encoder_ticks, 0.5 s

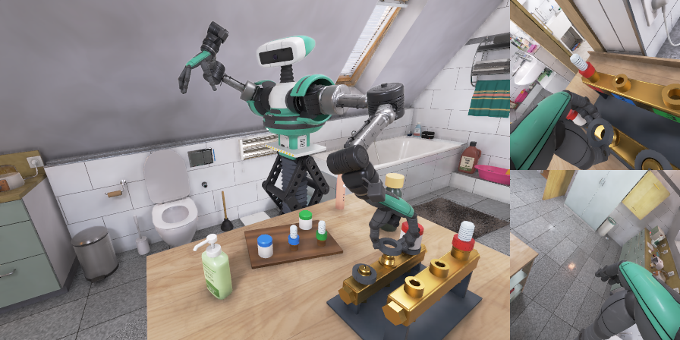R joints 121 18 -78 92 -96 100 -108, 429 31 1396, 0 0 -100, 100 0 0, 96, tips 15 -12 123, 21 106 124, 4 106 125, -13 107 122, -28 104 102. L joints 74 95 -90 77 68 -99 132, 225 710 1041, 1 0 -100, 86 -50 1, 40, tips 16 -18 124, 24 -73 126, 6 -73 125, -11 -43 56, -22 -41 51. Torso joints 397. Base. Camera 678 972 1393, -41 -85 -34, -89 46 -7
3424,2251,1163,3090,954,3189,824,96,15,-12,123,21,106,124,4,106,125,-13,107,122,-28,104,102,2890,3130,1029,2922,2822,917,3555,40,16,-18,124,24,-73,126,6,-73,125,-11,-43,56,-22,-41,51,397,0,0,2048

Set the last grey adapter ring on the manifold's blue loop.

3424,2251,1163,3090,954,3189,824,96,15,-12,123,21,106,124,4,106,125,-13,107,122,-28,104,102,2868,3118,1009,2911,2835,955,3569,26,16,-30,122,23,-66,124,6,-68,124,-10,-43,56,-22,-41,51,397,0,0,2048
